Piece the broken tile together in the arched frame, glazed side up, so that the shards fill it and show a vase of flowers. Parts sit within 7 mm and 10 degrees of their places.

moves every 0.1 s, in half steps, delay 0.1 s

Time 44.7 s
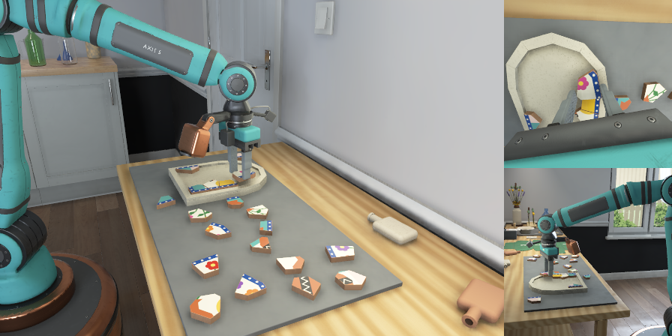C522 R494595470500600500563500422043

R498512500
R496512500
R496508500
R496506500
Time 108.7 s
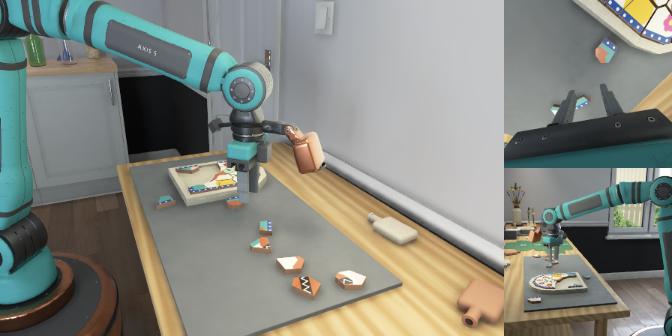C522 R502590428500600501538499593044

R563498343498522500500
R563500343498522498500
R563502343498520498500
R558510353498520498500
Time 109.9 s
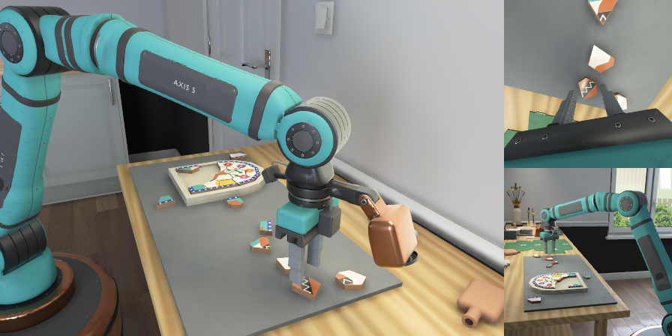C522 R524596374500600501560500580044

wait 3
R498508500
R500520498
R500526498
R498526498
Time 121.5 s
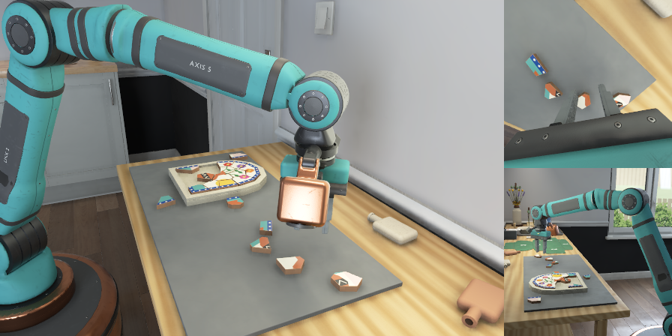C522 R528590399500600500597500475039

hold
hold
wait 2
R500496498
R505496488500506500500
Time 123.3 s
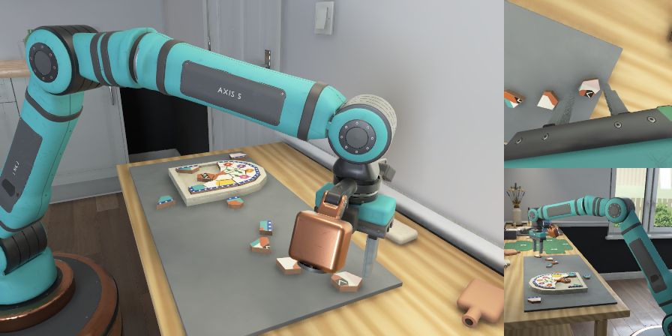C522 R542596378500600500583500445053

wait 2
R498508498500502500500
R498520498
R498526496
R498524498
R496518500
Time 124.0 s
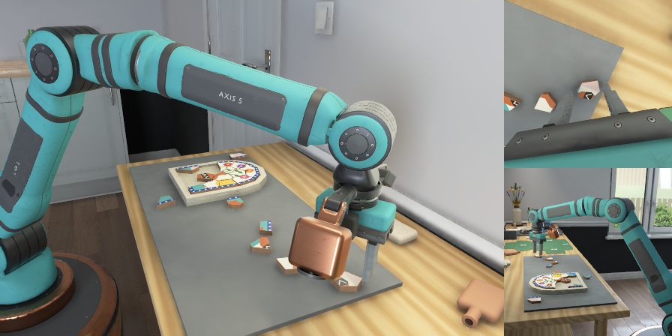C522 R542599377500600500583500444053

R498512500
hold
R498500500498500500485
hold
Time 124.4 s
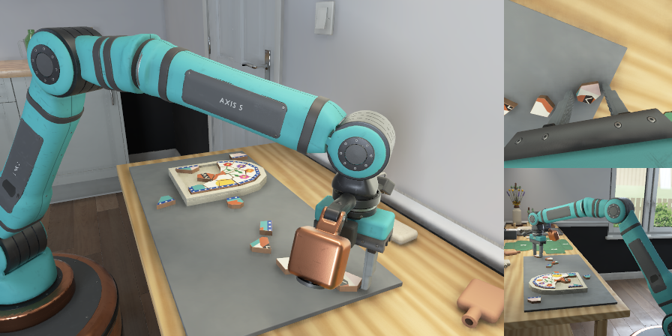C522 R542602377500600500583500444053

hold
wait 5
R498496500
R498486500
R496474500
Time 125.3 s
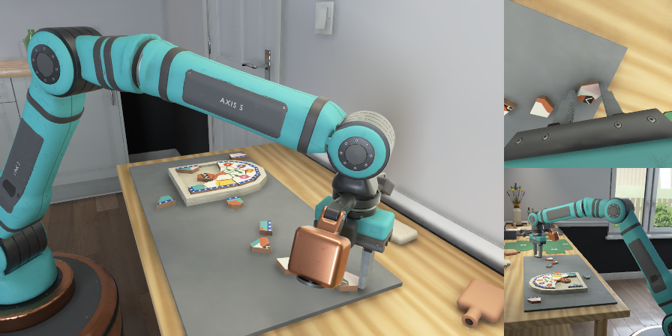C522 R542602377500600499583500444043

R490458510500496500500
R481448523500490500500
R464448548500480500500
R447454568502470500500
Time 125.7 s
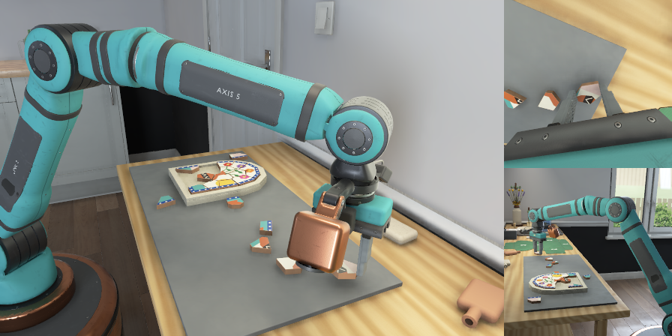C522 R540596380500600499585500447043

R430464595502458500500
R417476614500450500500
R408486628500444500500
R404492632500442500500
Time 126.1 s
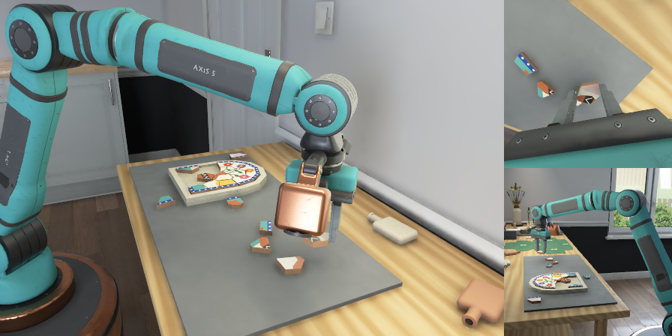C522 R529590395500600500595500468043

R402496632500442500500
R404496632500442500500
R404496634502442500500
R404496632502442500500
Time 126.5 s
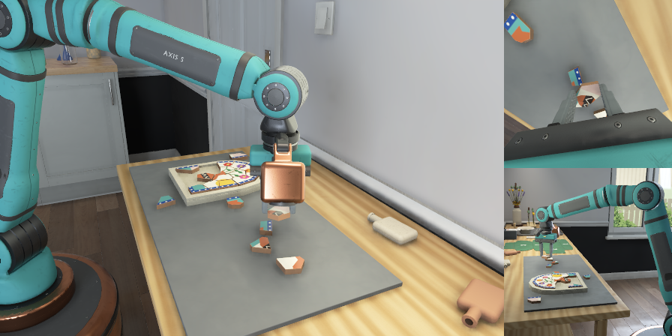C522 R514590417500600499600500502043

R402498632502442500500
R404498632500442500500
R404496632500442500500
R404496632500442502500
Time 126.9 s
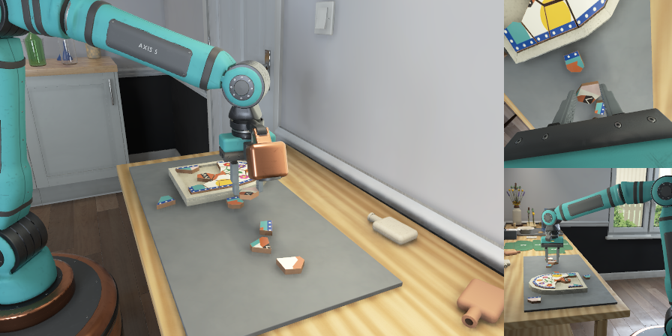C522 R498590440500600499594500535043

R404496632502442502500
R404498632502442500500
R404500632502442500500
R406502630502444500500
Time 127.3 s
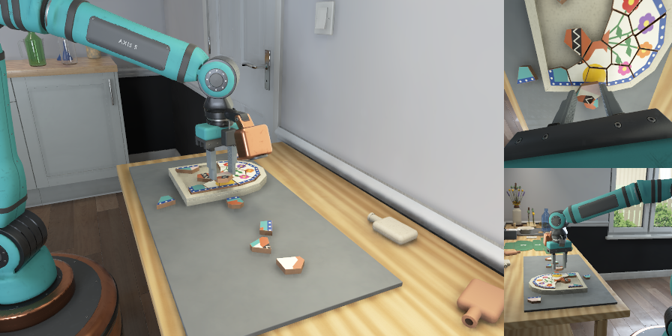C522 R482590462500600499577500564043

R415506616502450500500
R430512597502460500500
R449514570502470500500
R466514546502480502500
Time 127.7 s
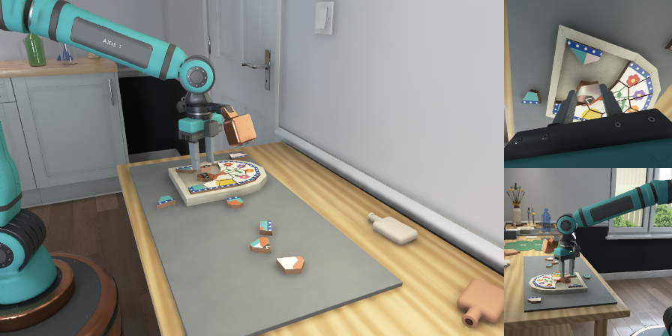C522 R469592480500600499556500583043

R481510525
hold
R496500504
R498498500500500498500
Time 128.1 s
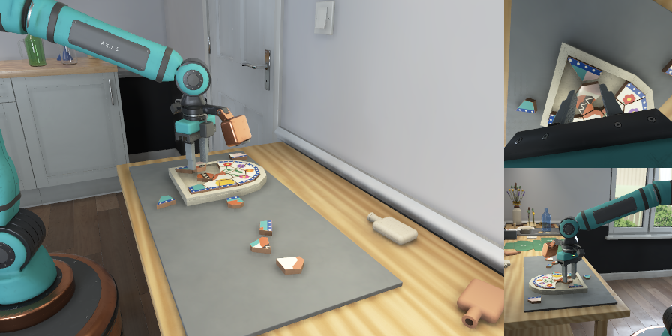C522 R466594485499600500551500586043

hold
hold
R498496500
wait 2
R498500500
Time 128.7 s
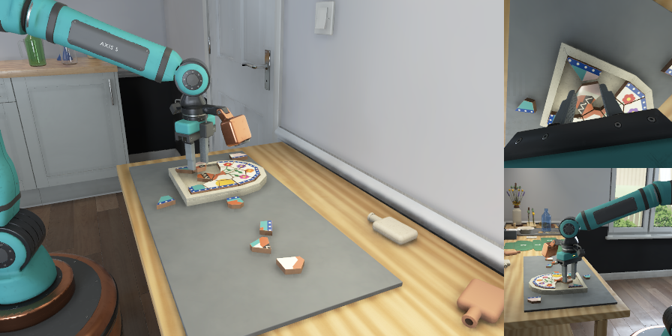C522 R466594485500600500550500586043

R498506500500502500500
R498510500
R498512500
R498512500
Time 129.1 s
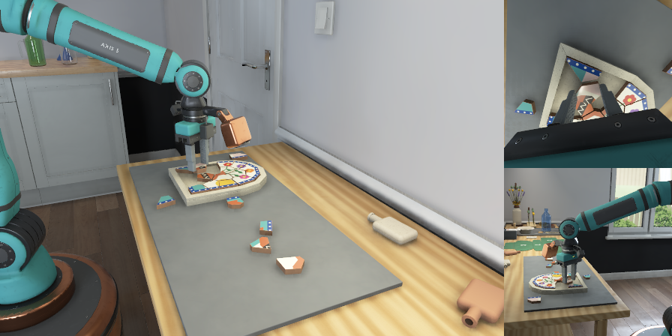C522 R466595485500600500551500586043

R498512498500498500500
R498510498
R498506498
R498502500
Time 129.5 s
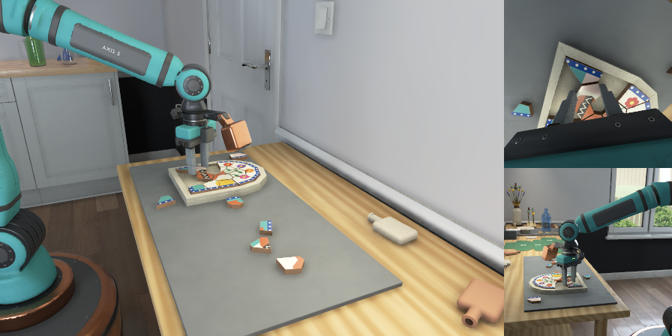C522 R466598485500600500551500586043

hold
hold
R496498500500500500510
R496498500500500500506
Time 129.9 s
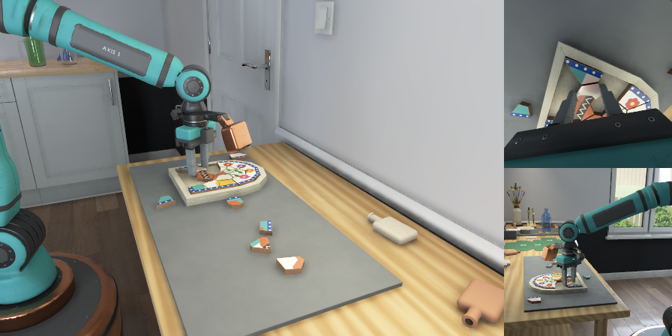C522 R466598485500600500550500586045

hold
R498490500
R500484498
R506474490500504500500
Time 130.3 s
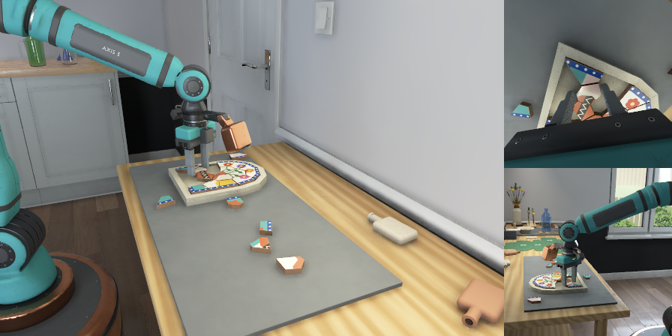C522 R466598485500600500550500586049

R513470477500510500500
R526468457500518500500
R541472436500526500496
R558478411500536500500
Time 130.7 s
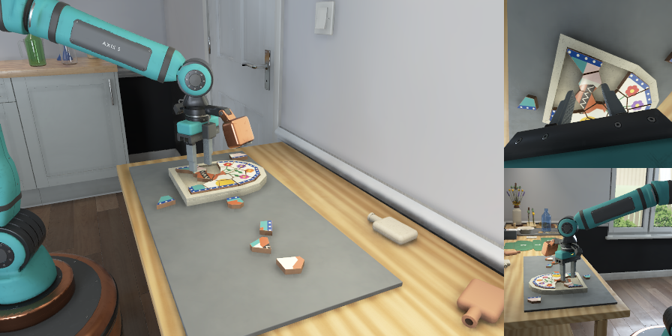C522 R469593481500600500556500583049

R571486393500544500500
R577494381500550500500
R579502380498552500500
R571510393498546498500
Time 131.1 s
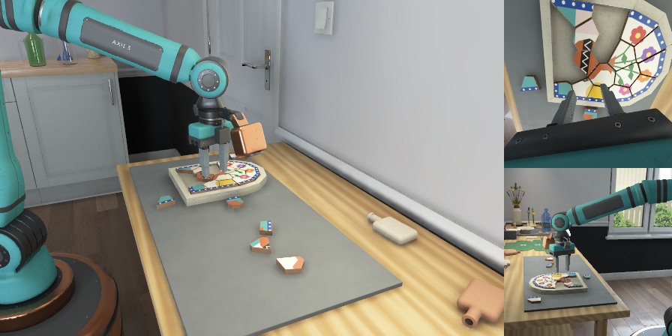C522 R481591463500600501575500566045

R558516409498538498500
R541518434498526498500
R526518457498518500500
R513512475
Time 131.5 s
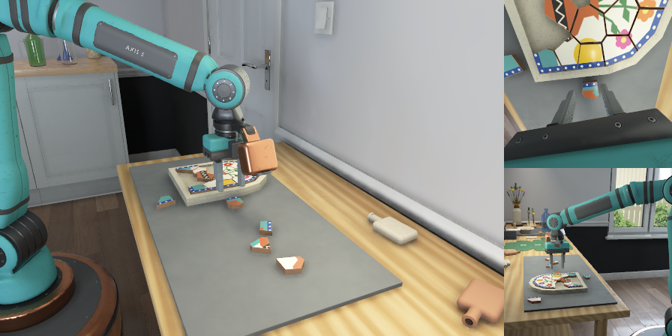C522 R490594449500600500587500549045

R506506490
hold
hold
R498498500
hold
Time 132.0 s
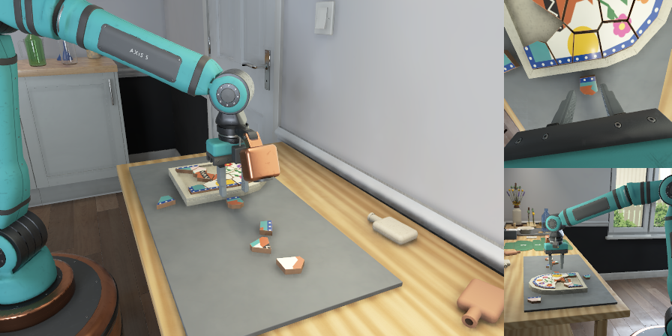C522 R492596447500600500588500547045

hold
R498510500500502500500
R498522500
R498528500
R498524498
R498516498
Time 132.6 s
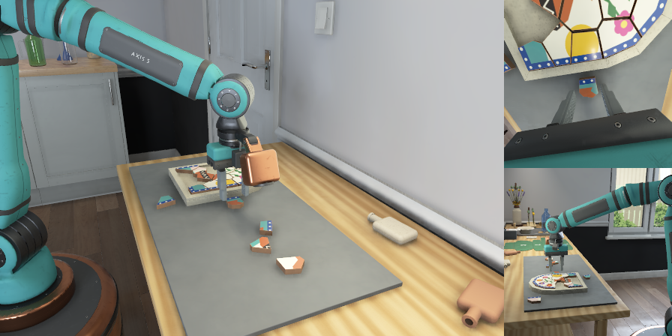C522 R492599447499600500589501546045

R498510500
R498506500
R498502500500500498485
hold
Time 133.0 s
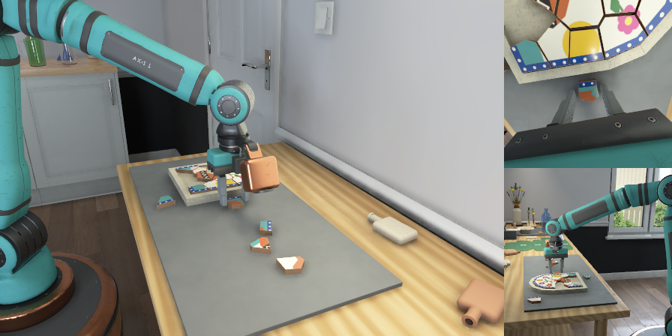C522 R492602447500600500589500546045

hold
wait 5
R496496500
R496486500
R496474500
